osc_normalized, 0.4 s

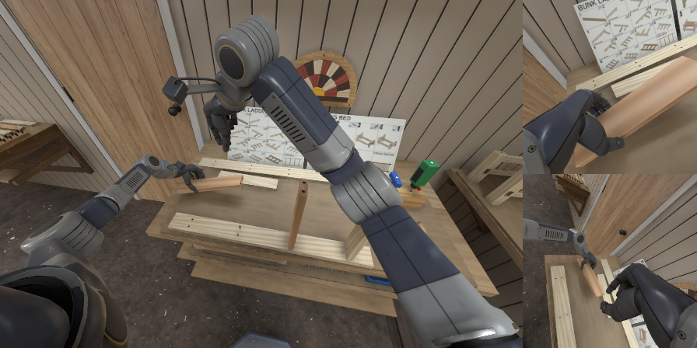R 477 180 1252, 0 0 -100, 71 71 0, 8, tips 15 30 124, 15 63 126, 7 43 74, -10 40 66, -21 39 59. L 631 392 903, -1 -36 -93, -100 4 0, 57, tips 17 -10 125, 20 -83 125, 3 -82 125, -12 -81 121, -27 -77 109. Base. Head 10 44. Camera 116 18 1518, 71 13 -69, 18 -98 0

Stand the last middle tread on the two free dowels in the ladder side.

[0.000, 0.000, 0.000, 0.000, 0.000, 0.000, 0.85, 0.000, 0.000, 0.000, 0.000, 0.000, 0.000, 0.000, 0.000, 0.000, 0.000, 0.000, 0.000, 0.000, 0.000, 0.000, -0.160, -0.245, 0.116, -0.425, -0.008, -0.010, 0.13, -0.006, 0.001, 0.000, 0.000, 0.000, 0.000, 0.006, 0.001, 0.000, 0.000, 0.000, 0.000, 0.000, 0.000, 0.000, 0.000, 0.000, 0.000, 0.000, 0.000]
